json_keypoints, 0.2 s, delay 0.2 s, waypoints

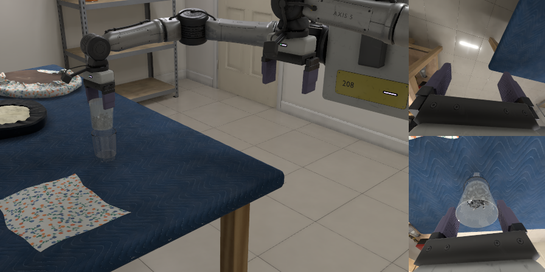R 524 -666 195, 0 0 -100, 0 -100 0, 75. L 448 -29 377, 0 0 -100, 0 -100 0, 94. Base. Camera 1284 527 684, -65 -64 -41, -70 72 -1
{"right": {"points": [524.2, -666.4, 315.2, 524.4, -618.7, 195.3, 524.6, -713.7, 195.2]}, "left": {"points": [447.7, -29.1, 496.5, 447.6, -86.1, 376.5, 447.6, 27.9, 376.5]}, "base": [0.0, 0.0, 0.000]}

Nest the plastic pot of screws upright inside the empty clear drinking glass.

{"right": {"points": [523.9, -664.8, 304.2, 523.8, -618.4, 184.2, 523.9, -711.4, 184.3]}, "left": {"points": [447.9, -29.2, 496.6, 447.8, -86.3, 376.6, 447.8, 27.7, 376.6]}, "base": [0.2, 0.0, 0.000]}
